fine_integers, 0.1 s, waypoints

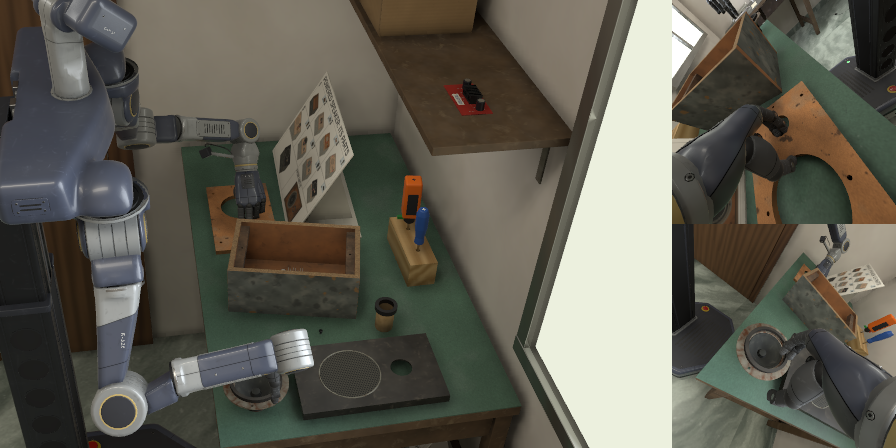R 346 -240 122, 0 0 -100, 0 100 0, 59, tips 15 9 125, 24 84 126, 6 84 126, -10 40 66, -21 39 60. L 377 408 14, 0 0 -100, 1 100 0, 37, tips 16 -25 123, 23 -76 125, 7 -78 124, -10 -40 63, -21 -39 56. Base. Camera 156 -1340 1415, 20 76 -62, 97 -22 6
34648,-24033,12241,-12,31413,-14,5945,1522,939,12464,2389,8384,12562,576,8383,12558,-994,4018,6631,-2084,3919,5958,37684,40763,1398,147,31405,-36,3743,1554,-2452,12322,2316,-7616,12490,655,-7774,12430,-997,-4011,6258,-2118,-3931,5642,0,0,0

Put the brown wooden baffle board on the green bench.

34974,-23170,12602,-12,31415,-2,6887,1522,439,12464,2389,8884,12562,676,8883,12558,-986,3937,6554,-2134,3923,5790,37698,40758,2422,142,31408,-10,2243,1554,-3252,12222,2316,-6916,12490,555,-7174,12430,-997,-4011,5957,-2018,-4031,5442,77,61,8
